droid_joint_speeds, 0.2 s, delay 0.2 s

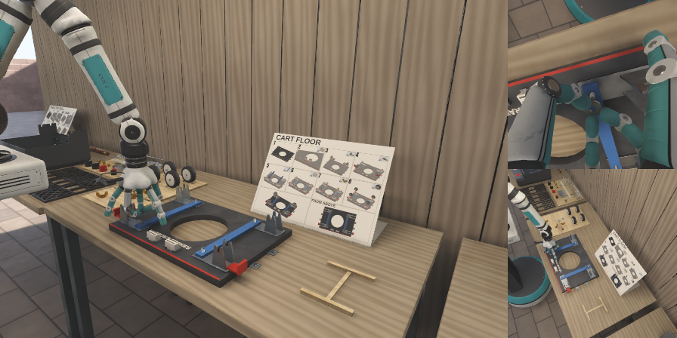R joints 36 22 135 0 23 -56, 355 -212 67, 0 0 -100, 94 34 0, 18, tips 0 -17 133, 94 -31 143, 11 13 133, -10 13 133, -93 -30 143. Torso joints 693. Base. Camera -150 -1007 464, 77 57 -28, 60 -80 1

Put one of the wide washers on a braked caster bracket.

[-0.02, 0.09, -0.02, -0.12, -0.08, 0.13, 0.98, 0.000, 0.000, 0.000, 0.000, 0.000, 0.000, 0.000, 0.000, 0.000, 0.000, 0.000, 0.000, 0.000, 0.000, 0.000, 0.000, 0.000, 0.000, 0.00]
